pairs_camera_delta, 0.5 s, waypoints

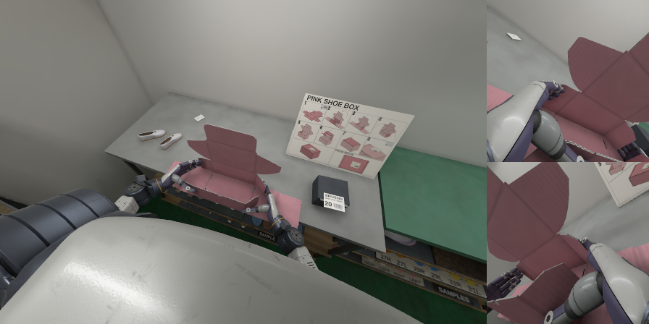R 26 142 678, -91 -22 36, 38 -79 48, 96, tips 26 -25 118, 21 129 107, 5 129 118, -13 131 105, -31 127 81. L -194 57 685, 97 16 17, -4 82 -57, 96, tips 18 23 117, 21 -115 119, 4 -116 120, -12 -117 116, -28 -114 95. Base. Head 21 56. Camera 1531, 0 -57 -82

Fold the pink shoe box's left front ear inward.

R: position x=+0 y=+6 z=+12 rotation rx=-1.5 ry=-4.2 rz=+1.7 thumb thumb_x=+0 thumb_y=+0 thumb_z=+0 index index_x=+0 index_y=+1 index_z=-1 middle middle_x=-1 middle_y=+2 middle_z=+0 ring ring_x=+0 ring_y=+0 ring_z=+0 little little_x=-4 little_y=+3 little_z=-4 | L: position x=-19 y=+17 z=-1 rotation rx=+1.5 ry=-1.6 rz=-1.4 thumb thumb_x=-2 thumb_y=+1 thumb_z=+0 index index_x=+0 index_y=+19 index_z=+7 middle middle_x=+0 middle_y=+22 middle_z=+5 ring ring_x=+0 ring_y=+24 ring_z=+5 little little_x=+1 little_y=+16 little_z=+10
